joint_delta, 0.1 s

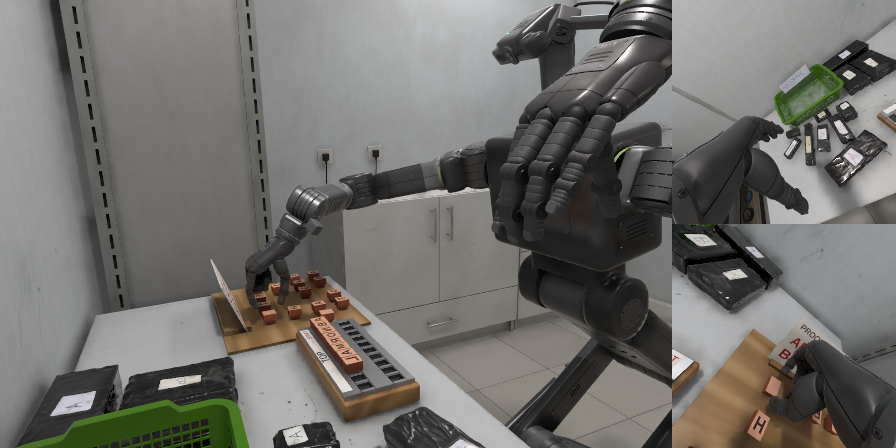R joints 83 45 -75 94 49 -70 53, 618 -221 59, 0 0 -100, 100 -3 0, 23, tips 15 20 124, 15 74 125, 7 43 74, -10 40 66, -22 39 59. L joints 120 71 -73 97 85 -92 26, 497 398 336, 0 0 -100, -100 0 0, 96, tips 15 12 123, 21 -106 124, 4 -106 125, -13 -107 122, -28 -104 102. Torso joints 184. Base. Camera 808 664 415, -36 -91 -21, -92 38 -5

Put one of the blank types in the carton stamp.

R496498498498495504502499t500501500i500498500m500500499r500500500l501500500 B500500500
